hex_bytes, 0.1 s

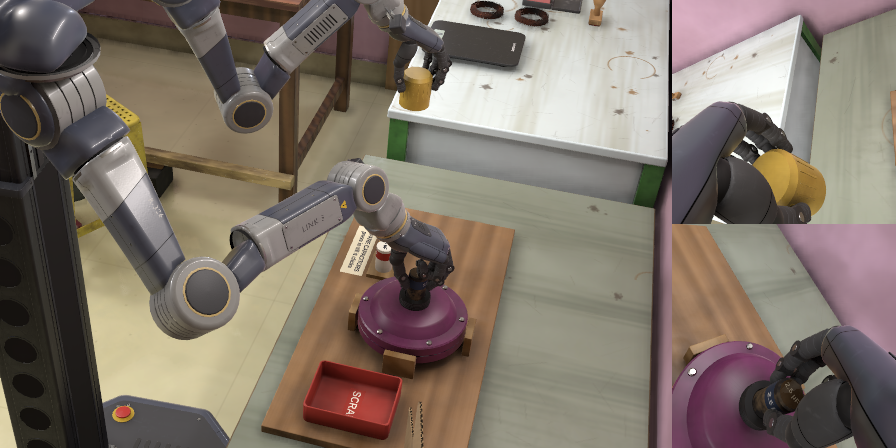R 168 993 1161, 0 100 -1, 97 1 26, 21, tips 15 30 124, 24 66 125, 5 66 125, -10 40 63, -21 39 57. L 189 872 1573, 0 100 0, -96 0 -28, 49, tips 15 -14 124, 21 -76 125, 4 -81 125, -13 -76 121, -27 -75 109. Base. Camera 1123, 3 61 79, 100 -4 0

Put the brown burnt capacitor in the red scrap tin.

7F07EA792800800800F08800800800800800800800800800800800800800800800800800800800800800A41800800800800800800800800800800800800800800800800800800
